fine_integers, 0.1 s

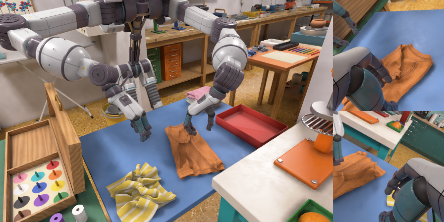R 705 -369 113, 4 14 -99, 100 7 5, 40, tips 21 27 153, 30 88 154, 6 88 154. L 778 -124 67, 7 11 -99, 50 86 13, 44, tips 21 -26 153, 30 -90 155, 6 -90 154. Base. Camera 1302 -621 585, -73 46 -51, 55 83 -5
70493,-36919,11348,-20911,-22409,-2056,4011,2126,2749,15337,2987,8793,15434,582,8805,15439,77848,-12388,6659,8026,29904,1922,4409,2105,-2596,15313,3002,-9041,15461,566,-9049,15431,0,0,0

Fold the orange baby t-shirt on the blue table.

70493,-36918,11324,-20913,-22408,-2044,4012,2118,2717,15338,2985,8849,15435,585,8860,15441,78590,-12152,7839,7343,30274,1119,4899,2105,-2235,15313,3002,-9402,15461,566,-9409,15431,-2,2,0
